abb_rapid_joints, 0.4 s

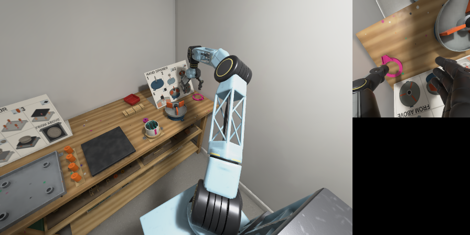R joints 47 57 43 56 145 -80 95, 809 -411 145, -4 3 -100, 29 96 2, 111, tips 0 -69 176, 30 66 178, 0 66 178, -30 66 178. Torso joints 453. Base. Camera 12 164 758, 63 -34 -70, -48 -88 0
MoveAbsJ [47.4,57.4,43.3,56.4,145.0,-80.5,94.8], vmax, fine, tool0;
g_MoveTo 111.2;
Set_thumb [0.0,-68.6,175.7];
Set_index [30.3,66.5,178.2];
Set_middle [0.0,65.9,178.0];
Set_ring [-30.3,66.0,177.9];
Set_torso [452.6];
Set_base [0.0,0.0,0.0];

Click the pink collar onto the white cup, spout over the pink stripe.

MoveAbsJ [47.2,65.5,41.6,44.5,142.6,-79.2,109.4], vmax, fine, tool0;
g_MoveTo 112.0;
Set_thumb [0.0,-68.7,175.6];
Set_index [30.3,66.8,178.2];
Set_middle [0.0,66.2,178.0];
Set_ring [-30.3,66.3,177.9];
